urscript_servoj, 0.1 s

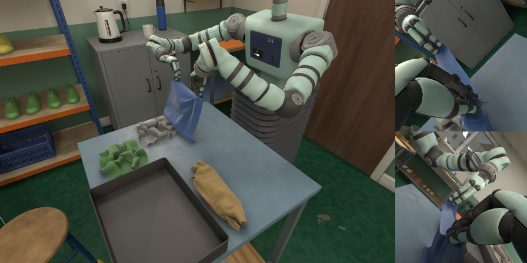R joints 55 53 -30 94 145 -74 -37, 511 -106 186, -1 55 -84, 1 84 55, 0, tips 12 37 105, 18 41 105, 3 42 107. L joints 69 36 -27 93 124 -113 5, 512 68 187, -1 0 -100, 0 100 0, 0, tips 15 -34 106, 23 -42 105, 7 -41 106. Torso joints 202. Base. Camera 912 711 576, -42 -68 -60, -85 53 -1
servoj([0.9669, 0.9298, -0.5260, 1.6340, 2.5262, -1.2894, -0.6388]) # right
rq_move(255) # right
set_thumb([0.012, 0.037, 0.105]) # right
set_index([0.018, 0.041, 0.105]) # right
set_middle([0.003, 0.042, 0.107]) # right
servoj([1.2009, 0.6350, -0.4758, 1.6155, 2.1698, -1.9645, 0.0944]) # left
rq_move(255) # left
set_thumb([0.015, -0.034, 0.106]) # left
set_index([0.023, -0.042, 0.105]) # left
set_middle([0.007, -0.041, 0.106]) # left
set_torso([0.202])
set_base([0.000, 0.000, 0.0000])

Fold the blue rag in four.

servoj([0.8835, 0.9465, -0.5073, 1.7246, 2.4824, -1.2385, -0.6613]) # right
set_thumb([0.016, 0.067, 0.091]) # right
set_index([0.015, 0.022, 0.095]) # right
set_middle([0.004, 0.030, 0.100]) # right
servoj([1.1304, 0.6511, -0.4775, 1.7248, 2.1301, -1.9297, 0.1148]) # left
set_thumb([0.016, -0.058, 0.095]) # left
set_index([0.016, -0.030, 0.100]) # left
set_middle([0.005, -0.032, 0.102]) # left
set_base([0.000, 0.000, -0.0001])
